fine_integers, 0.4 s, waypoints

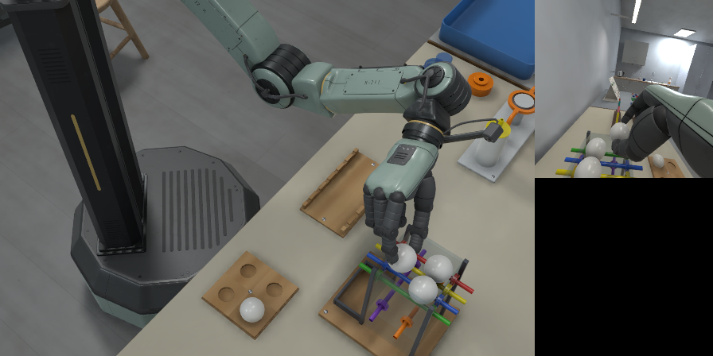R 466 -626 1016, -3 -63 -77, -79 -46 41, 22, tips 19 27 148, 20 84 150, 8 53 80, -13 50 72. Base. Camera 217 -1129 1903, 5 59 -80, 100 -9 -1
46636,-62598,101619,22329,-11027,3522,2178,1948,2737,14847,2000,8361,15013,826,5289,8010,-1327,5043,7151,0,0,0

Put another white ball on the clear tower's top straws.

46636,-62598,99219,22339,-11015,3536,707,1979,3315,14763,2075,7754,14933,823,5199,8074,-1322,4962,7218,9,1,0
